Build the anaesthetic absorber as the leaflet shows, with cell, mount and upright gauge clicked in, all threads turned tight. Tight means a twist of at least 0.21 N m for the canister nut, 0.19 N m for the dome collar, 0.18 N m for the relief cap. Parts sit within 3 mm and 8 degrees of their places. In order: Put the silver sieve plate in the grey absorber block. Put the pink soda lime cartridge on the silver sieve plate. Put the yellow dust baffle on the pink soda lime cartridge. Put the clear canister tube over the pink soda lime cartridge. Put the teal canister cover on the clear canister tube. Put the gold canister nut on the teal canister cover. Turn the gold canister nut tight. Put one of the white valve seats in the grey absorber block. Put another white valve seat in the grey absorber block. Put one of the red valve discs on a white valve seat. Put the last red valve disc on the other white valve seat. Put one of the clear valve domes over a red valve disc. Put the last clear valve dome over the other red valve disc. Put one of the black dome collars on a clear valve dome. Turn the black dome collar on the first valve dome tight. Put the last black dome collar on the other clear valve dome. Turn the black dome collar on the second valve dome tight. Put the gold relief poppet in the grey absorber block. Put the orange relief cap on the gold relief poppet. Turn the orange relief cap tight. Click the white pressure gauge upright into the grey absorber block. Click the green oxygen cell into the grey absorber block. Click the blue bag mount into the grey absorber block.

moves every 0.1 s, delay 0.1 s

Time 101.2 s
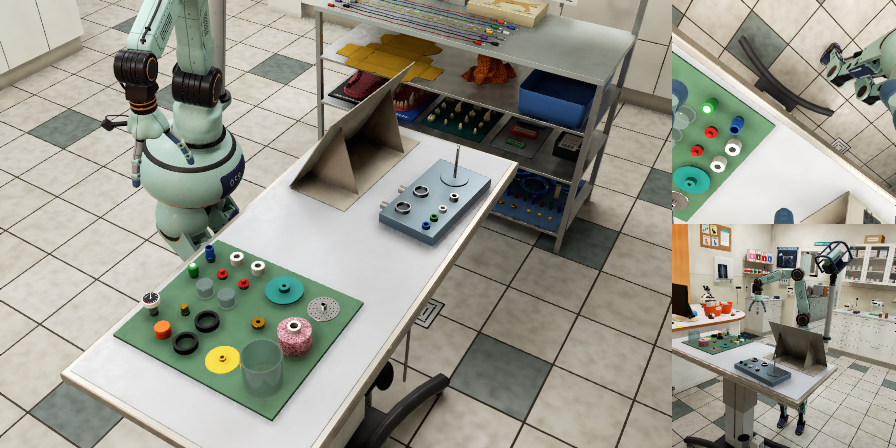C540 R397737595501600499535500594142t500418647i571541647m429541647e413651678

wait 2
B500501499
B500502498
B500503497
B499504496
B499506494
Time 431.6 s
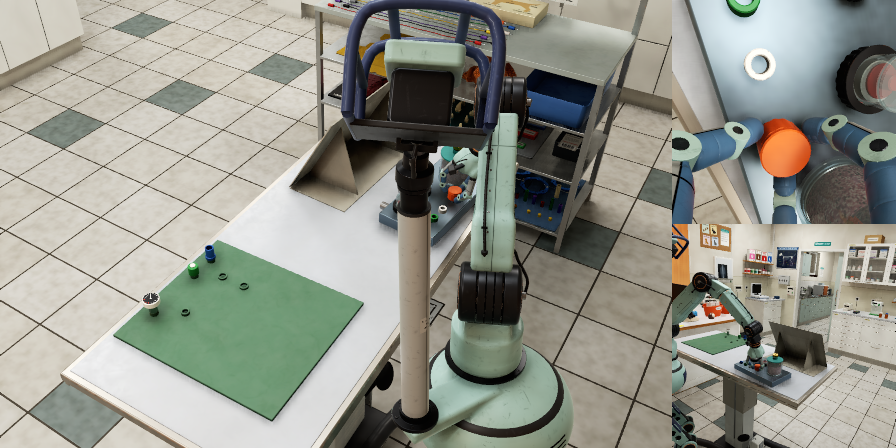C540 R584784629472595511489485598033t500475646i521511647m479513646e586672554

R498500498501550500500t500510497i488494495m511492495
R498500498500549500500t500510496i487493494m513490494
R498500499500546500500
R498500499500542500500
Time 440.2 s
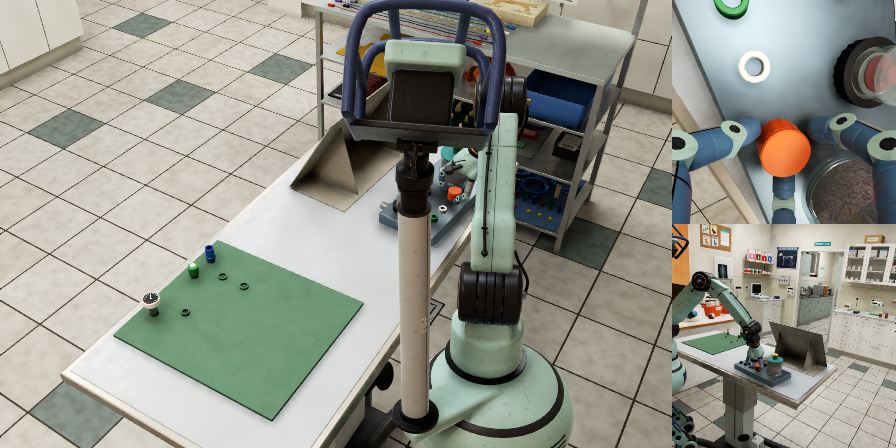C540 R584785629471595509479484597040t500472647i524514646m475514646e586672554

hold
R500500500500498500500
hold
Rt500503500i498498500m503498500
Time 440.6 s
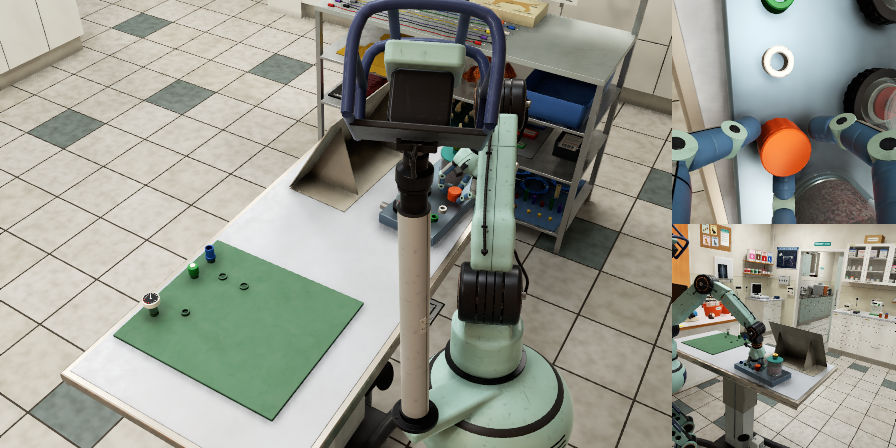C540 R585785629469595503460484590040t500472647i524514646m475514646e587675558

R500500500t500505500i496498500m504498500
R499500499500502500500t500505500i496498500m504498500
R499500499500517500500t500499500i496498500m504498500
R499500499500536500500t500499500i499499500m501500500
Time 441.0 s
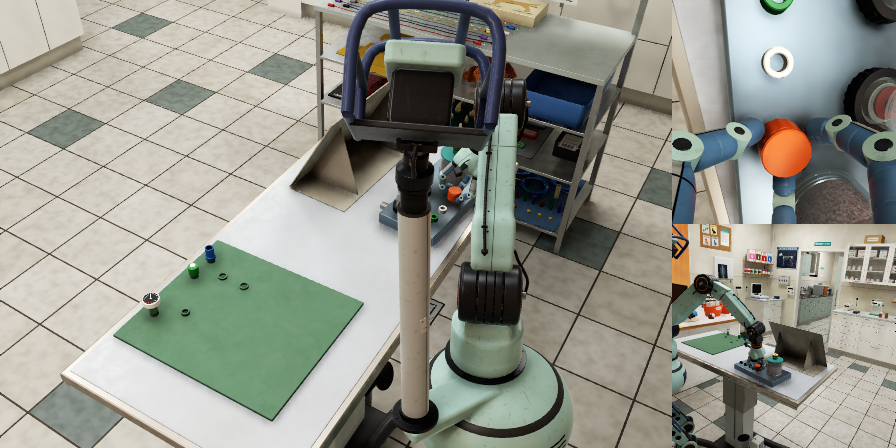C540 R585785629470595504464485592034t500475647i522513646m478513647e587675558

R498500498500547500500t500505498i496498498m505497498
R498500497500550500500t500511496i491495496m509494496
R498500498500551500500t500514495i487493494m513490493
R498500498500551500500m513489493
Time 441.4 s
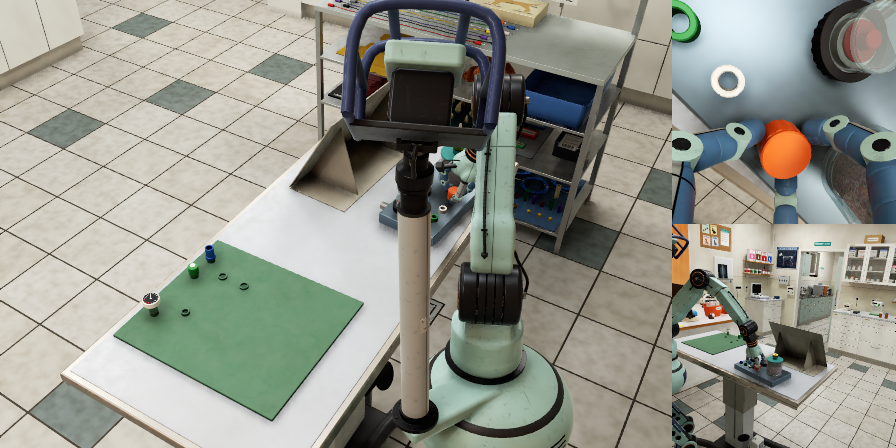C540 R584785629479595522531485594032t500476646i520512646m480514647e584669551

R498499499501547499500t500511496m512488493
R498499499501543499500
R498499499500539500500i488494495
R498499499500539500500
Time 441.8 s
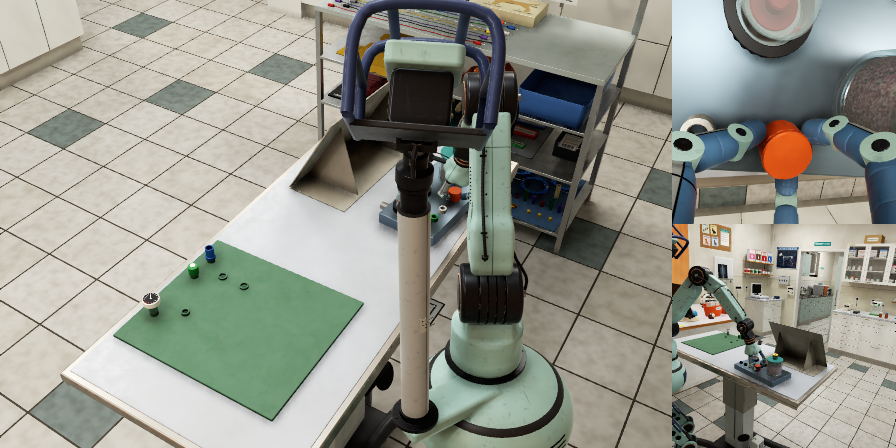C540 R584785629498595531583485553031t500477646i520512646m480514646e578666547

R498499500500539499500
R498499500500540499500i487494494m511487493
R498499500500543499500
R498499501500546499500
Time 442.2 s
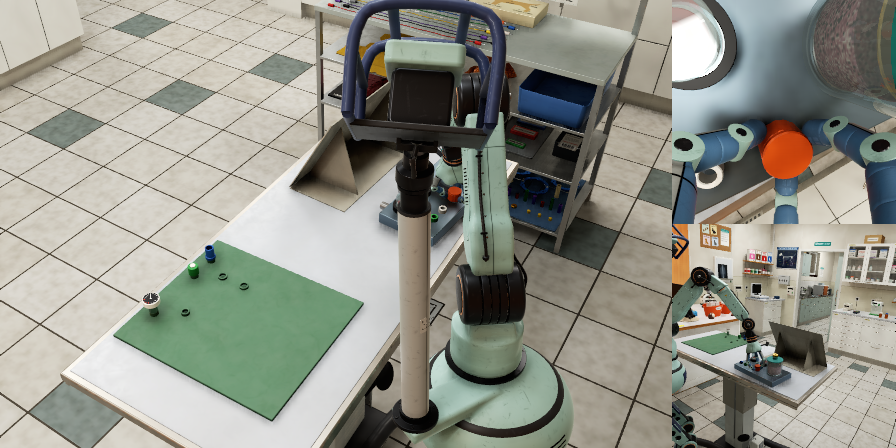C540 R584785629515595526599485497031t500477646i520512646m480514646e574666547

R498499501501549499500
R498499502501549499500
R498499502500550499500m511486493
R499499502500539499500
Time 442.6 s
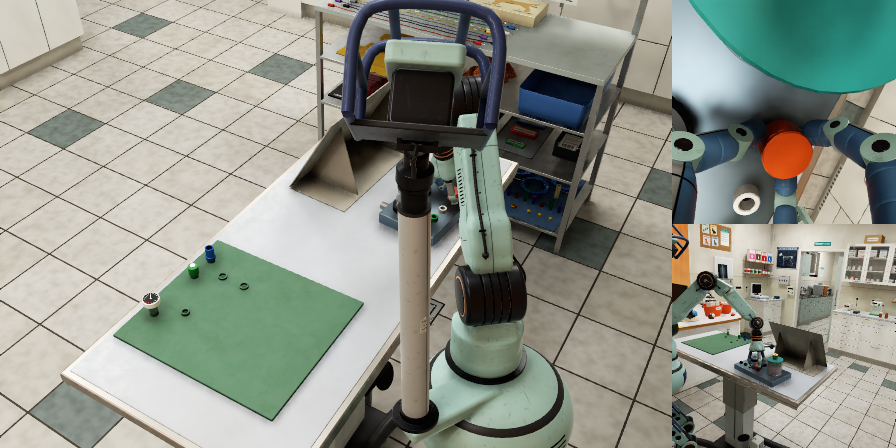C540 R584785629529595510572485432031t500477646i520513646m480513646e570671553

R499499501500519499500
hold
hold
R500500500500500500500
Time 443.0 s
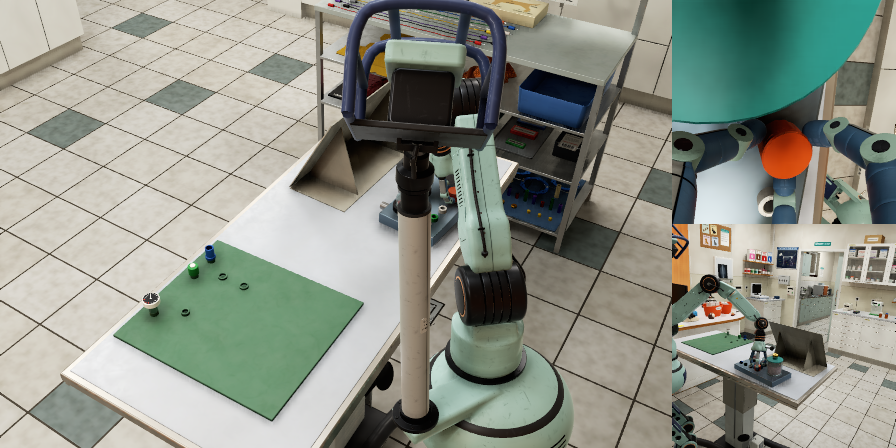C540 R584785629531595502552485416031t500477646i519513646m479513646e570675557

hold
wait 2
R500500500500500500500
Ri489492495
hold
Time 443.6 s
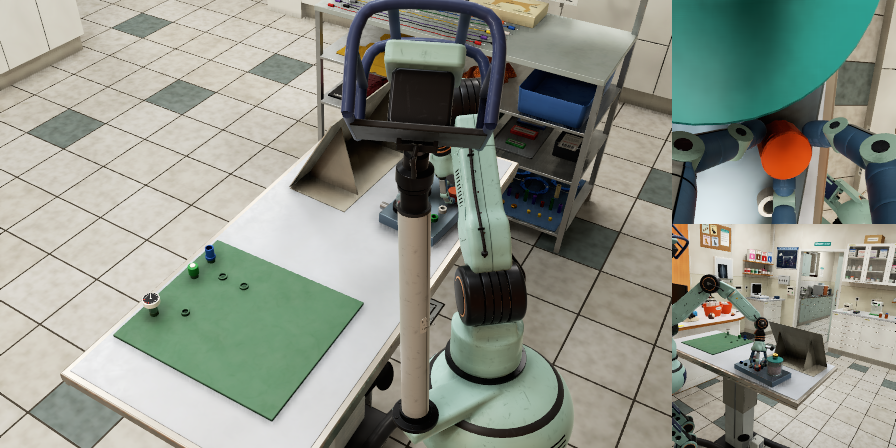C540 R584785629530595502552486416031t500477646i519513646m479512646e570675557

hold
Rt500510496i490493495m512490494
R499500500t500505499i495497498m505494498
R498499501499499499500t500499500i501500500m499500500
R498499500499486499500t500498500i502501500m498501500
R499499499500466500500t500497500i502501500m497501500
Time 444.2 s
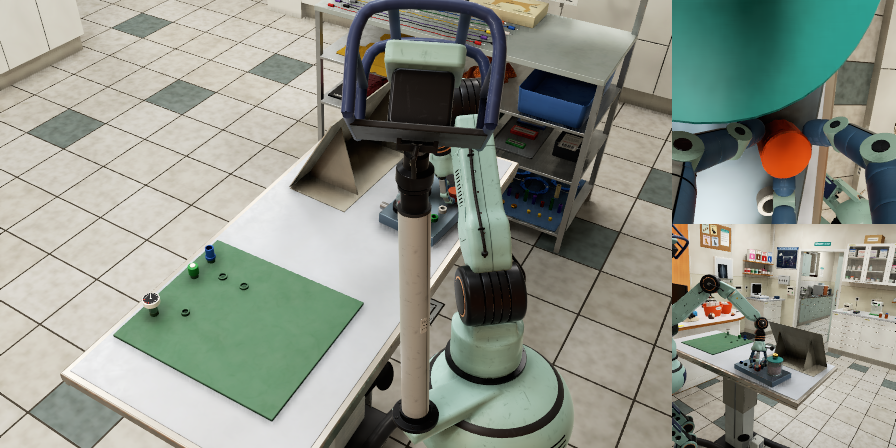C540 R584785629531595502554485417034t500475647i521513647m478513647e570675557

R500499498500453500500t500497500
R501499497500450500500m499501500
R501500498500451500500
R502500498500453501500i500500499
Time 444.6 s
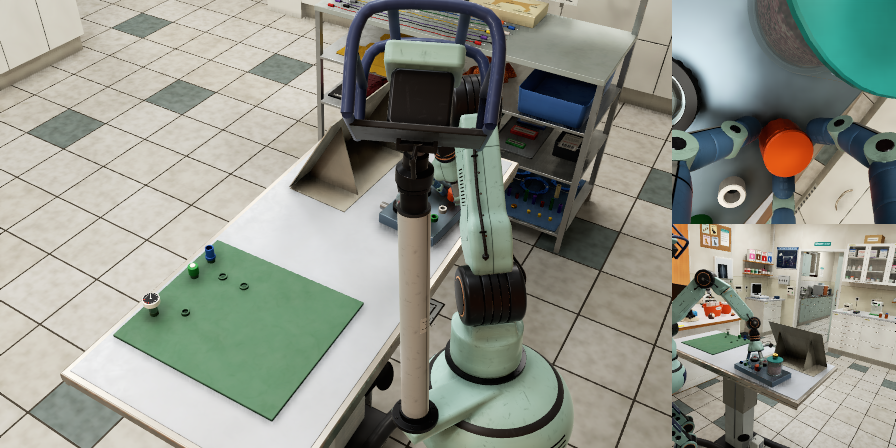C540 R584785629523595521594484469039t500472647i522514647m476514647e571669551

R502500499500455501500
R502500499500458500500
R502500500500460500500
R501500500499461500500
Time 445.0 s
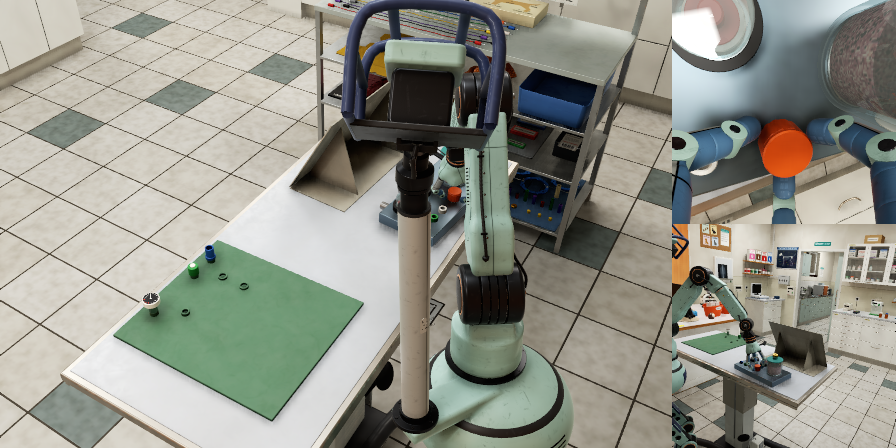C540 R584785629505595530593484532039t500472647i522515646m476514647e575666547

R501500500500461500500
R502500500500458501500i501500500
R502500501500454501500
R502500502500450501500
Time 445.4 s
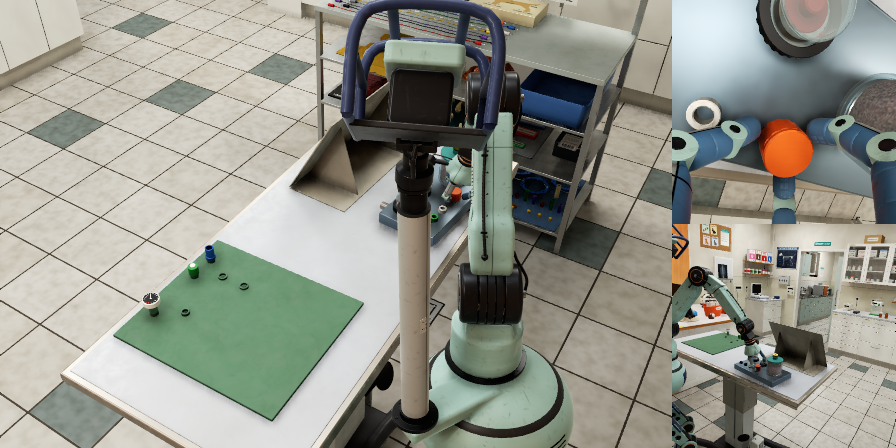C540 R584785629487595528559485579040t500472647i523515646m476514647e580666547

R501500502500449500500
R501500502500449500500i501500501
R501500502500449500500
R501501502499458500500
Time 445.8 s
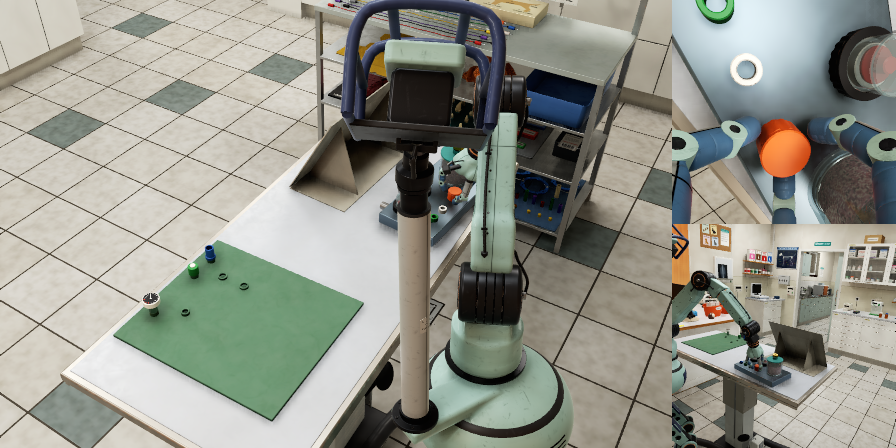C540 R584785629472595512488484598040t500472647i524515646m476514647e585671554

R501501501499477500500
hold
hold
hold
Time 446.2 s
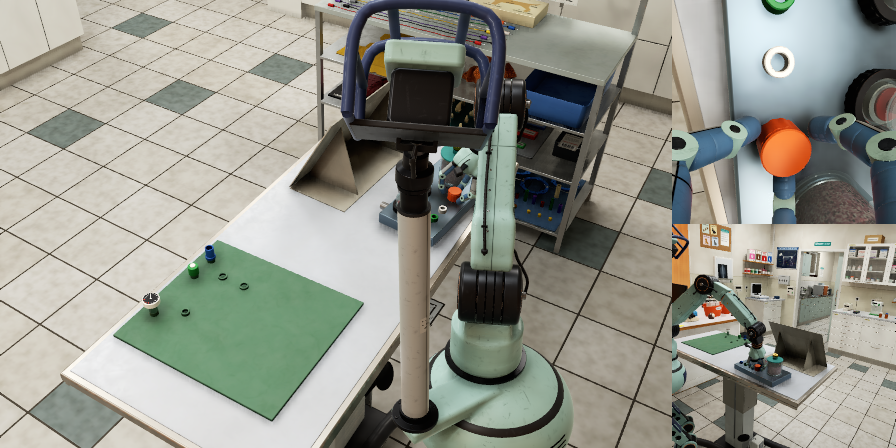C540 R585785629469595502460485590040t500472647i524515647m476514647e587675558

Rt500505500i495497500m504497500
R500500500500504500500
R499500499500521500500t500505500i495497500m504497500
R499500498501539500500t500502499i498499499m501499499
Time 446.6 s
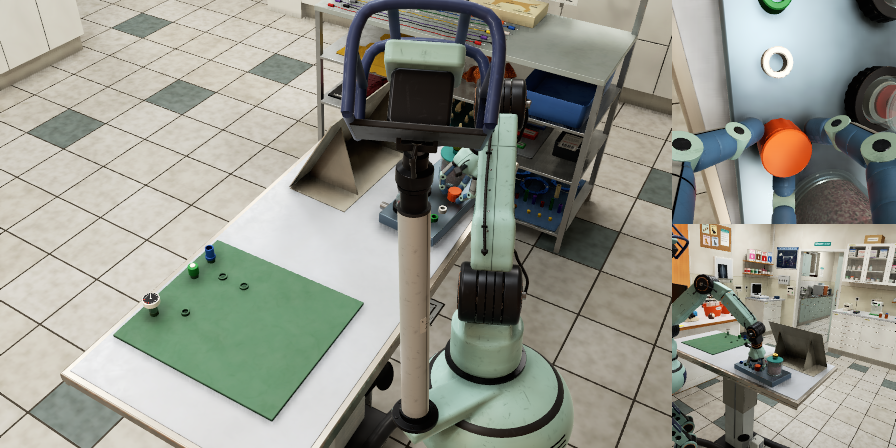C540 R585785629470595504466485593034t500475647i521513647m478513647e587675558

R498500498501548500500t500506498i493496497m506496497
R498500498500551500500t500510496i489493495m511493495
R498500498500550500500t500512495i486492493m515491493
R498499499500549499500
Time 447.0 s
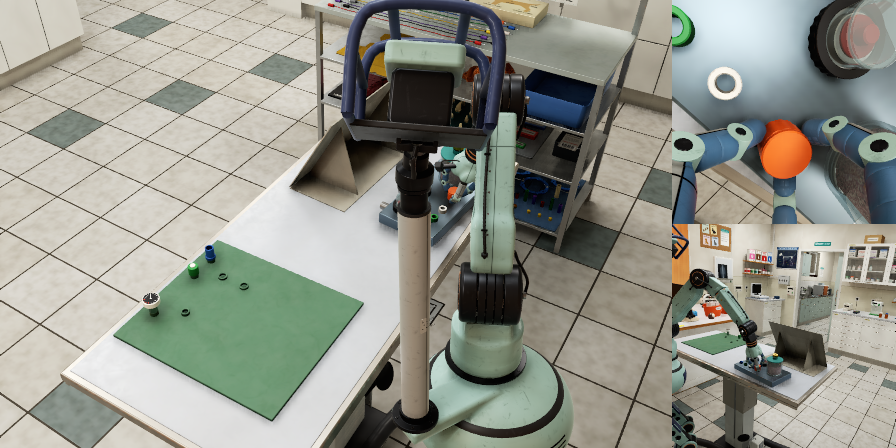C540 R584785629480595523535485592032t500477646i520512647m479513646e584669551

R498499499500545499500m513490494
R498499499501541500500t500510496i486493493
R498499500501539500500
R498499500500538500500
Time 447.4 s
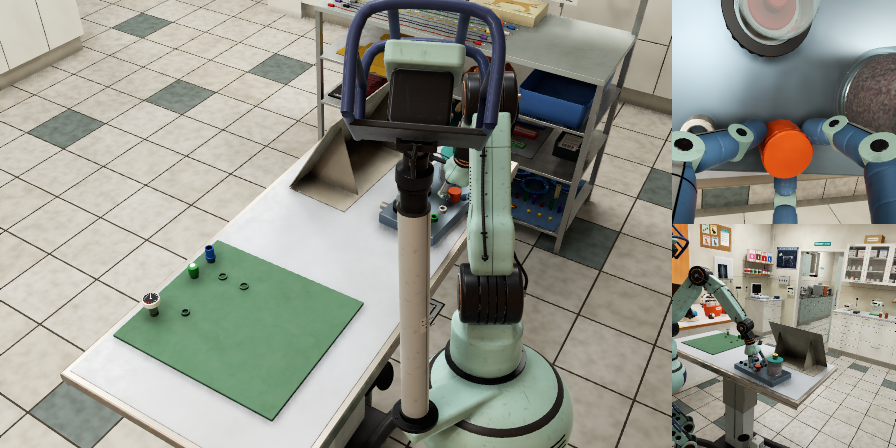C540 R584785629498595531584485552031t500477646i520512647m480513646e578666547

R498499500500539500500
R498499501500541499500
R498499501500544499500
R498499502500547499500
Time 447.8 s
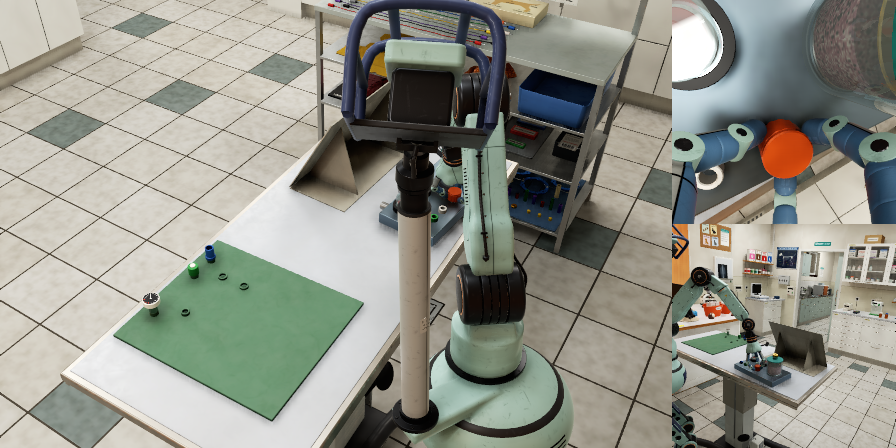C540 R584786629515595526599485496031t500477646i520512647m480513646e574666548

R498499502500549499500
R498499502501550499500i485494493m512489493
R499498503501550499500
R499498502500538499500
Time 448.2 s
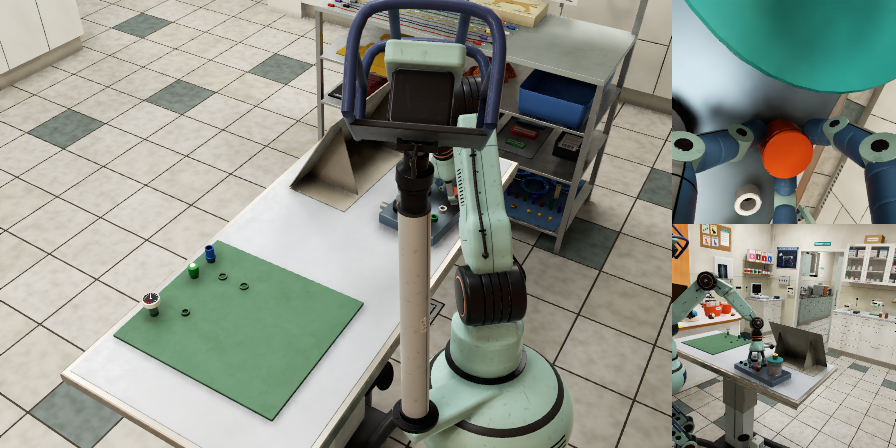C540 R584786629529595509571485431031t500477646i520512647m480513646e570671553

R499499501500517499500
R499498501500504499500
hold
Rt500509497
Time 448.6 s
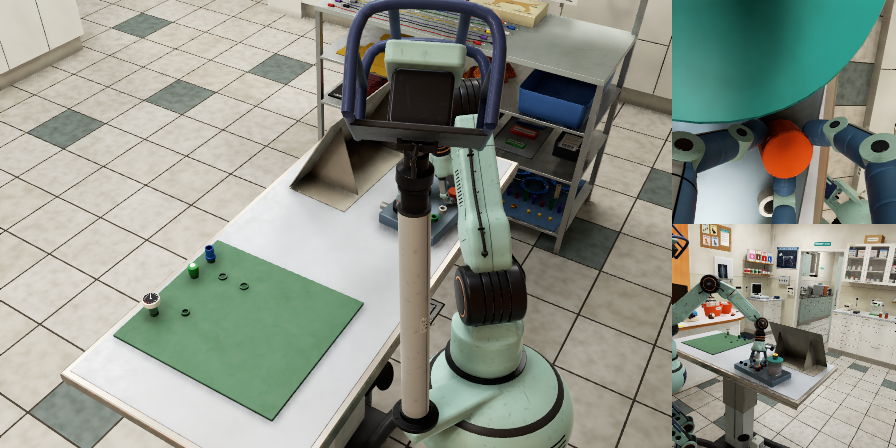C540 R584786629531595502552485416031t500477646i520513647m479513646e570675557

Rt500504498i493497497m506495497
Rt500499500i501500500m499500500
R499498500500486500500t500498500i502501500m498501500
R500499499500466500500t500497500i503502500m497501500
R500499497500454500500t500497500
R501500497499451500500
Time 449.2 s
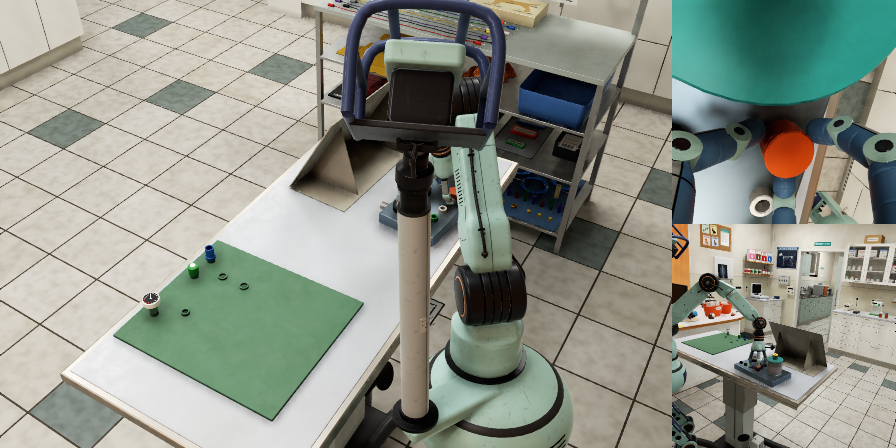C540 R584785629529595509570485431037t500475646i522515647m476514647e570672555

R502500498499452500500i501500500m501500500
R502500499500453501500
R502500499500455501500t500499500m501500500
R502500499500458500500m499500500
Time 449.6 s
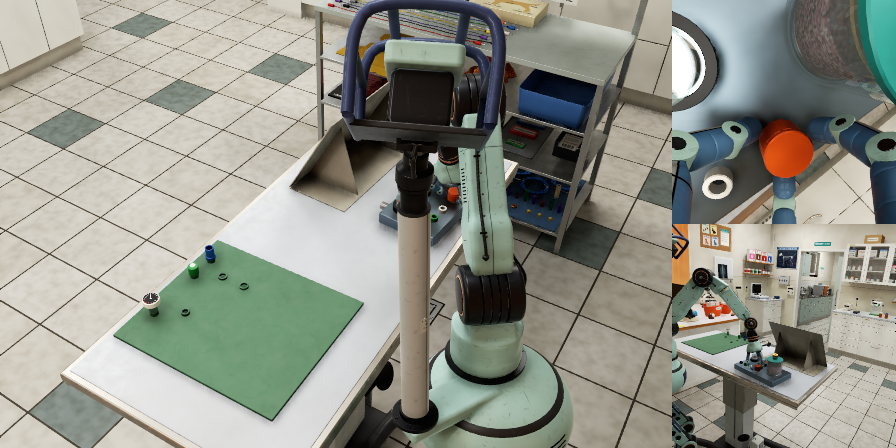C540 R584785629516595526599485494039t500473646i524515647m476514647e573667548

R502500499500461500500m499500500
R502500499500461500500
R502500501500461501500i501499500
R501500501499459501500
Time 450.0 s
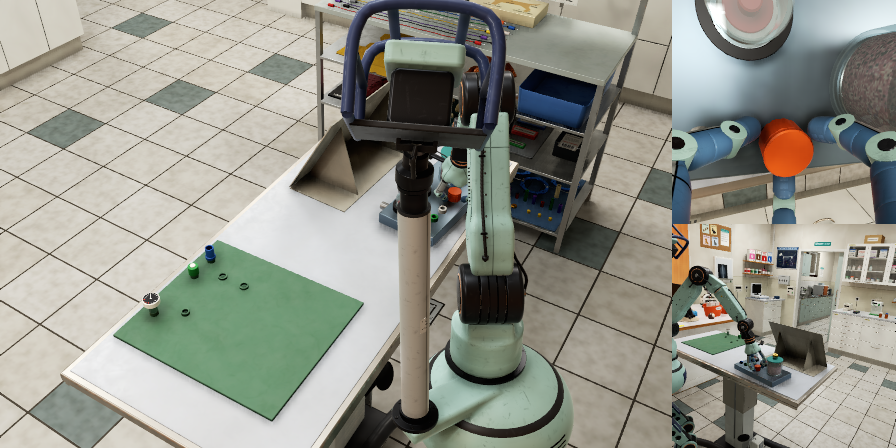C540 R584785629499595531585484551040t500472646i524515647m476514647e578665546

R501500501500456500500
R502500501500451500500
R502501502500450501500
R501500503500449501500
